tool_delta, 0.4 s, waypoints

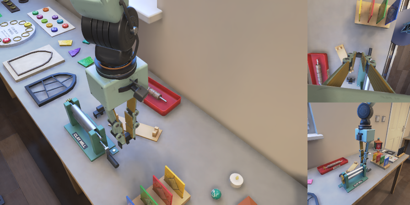R -80 598 463, 1 100 1, -76 1 -65, 22. Camera 702, 0 72 70, 100 0 0

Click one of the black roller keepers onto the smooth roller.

R459540440499500500479
